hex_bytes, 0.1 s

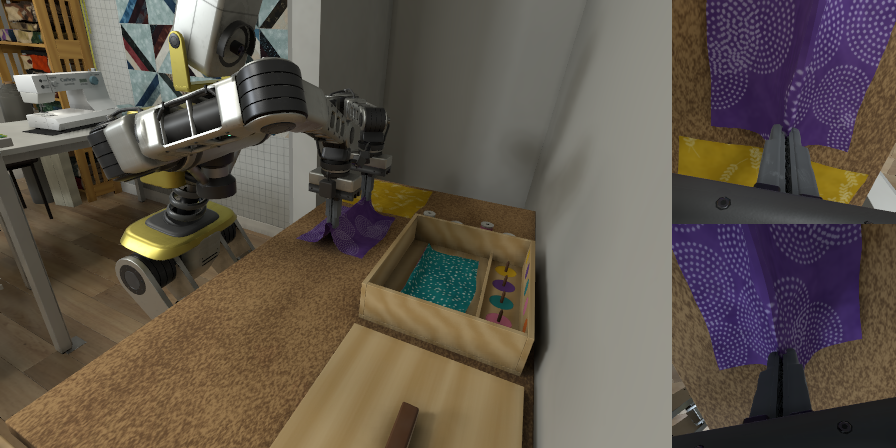R 11 377 770, 0 100 0, 88 0 -47, 2. L 103 376 946, 0 100 0, -89 0 46, 2. Base. Camera 1241, 2 44 90, 100 -5 0

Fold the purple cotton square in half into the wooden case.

80580876B800800800FC77FD7FE76C800800800FDB800800800
